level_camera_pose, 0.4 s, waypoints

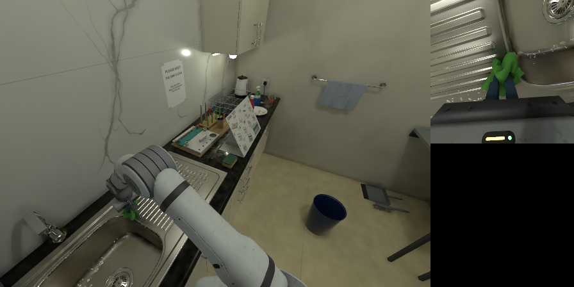R -412 737 449, -13 99 11, -61 0 -80, 11. Base. Camera 1634, 0 60 80, 100 0 0
R397684362487599511439500420011 B500500500

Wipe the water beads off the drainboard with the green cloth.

R384685370479596516440500420006 B501500500
